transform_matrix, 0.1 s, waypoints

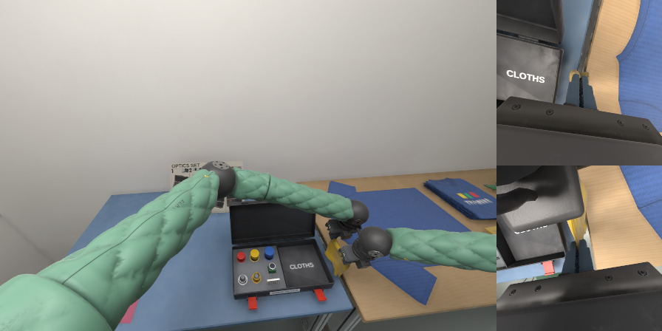R 553 -377 126, 24 3 -97, 12 -99 0, 4. L 663 -365 126, 22 4 -98, 13 -99 -1, 3. Base. Camera 153 -8 835, 83 2 -55, 2 -100 -1
right matrix: 0.964 0.119 0.240 0.553 0.115 -0.993 0.030 -0.377 0.242 -0.002 -0.970 0.126; gripper: 0.004
left matrix: 0.968 0.126 0.217 0.663 0.121 -0.992 0.037 -0.365 0.220 -0.010 -0.975 0.126; gripper: 0.003
base: 0.000 0.000 0.000

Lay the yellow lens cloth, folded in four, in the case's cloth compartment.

right matrix: 0.965 0.117 0.235 0.552 0.109 -0.993 0.043 -0.365 0.238 -0.016 -0.971 0.124; gripper: 0.006
left matrix: 0.968 0.126 0.219 0.662 0.121 -0.992 0.037 -0.352 0.222 -0.009 -0.975 0.125; gripper: 0.006
